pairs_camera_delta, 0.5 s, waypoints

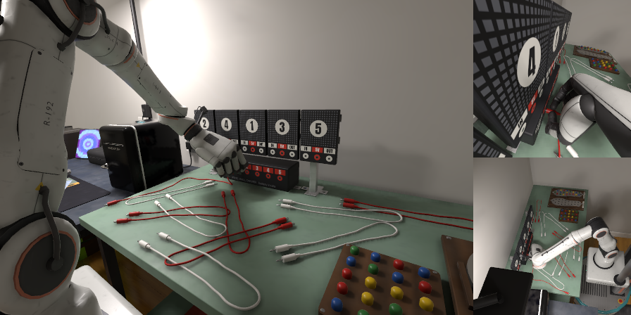R -7 56 812, 32 75 58, 79 13 -60, 0, tips 22 54 154, 26 79 157, 9 64 89, -14 61 79, -31 59 72. Base. Camera 1097, -6 -96 -28

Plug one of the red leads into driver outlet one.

position x=+0 y=+0 z=-1 rotation rx=+0.0 ry=-0.2 rz=-0.1 thumb thumb_x=+0 thumb_y=-1 thumb_z=+0 index index_x=+0 index_y=+1 index_z=+0 middle middle_x=+0 middle_y=+0 middle_z=+0 ring ring_x=+0 ring_y=+0 ring_z=+0 little little_x=+1 little_y=+0 little_z=+0 | base forward=+0 left=+0 turn_left=+0.0
